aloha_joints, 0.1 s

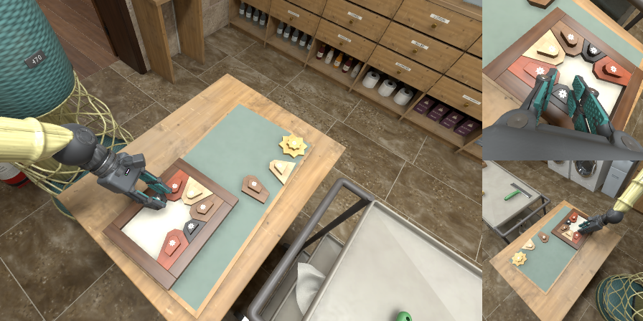R joints 138 34 22 131 -137 -36 -71, 689 -201 61, 60 8 -80, 14 -99 0, 31. Torso joints 595. Camera 944 -376 676, -13 51 -85, 93 36 7
[2.403, 0.588, 0.382, 2.282, -2.394, -0.625, -1.247, 0.27, 0.595]

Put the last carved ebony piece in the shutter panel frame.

[2.403, 0.588, 0.382, 2.282, -2.394, -0.625, -1.248, 0.36, 0.595]
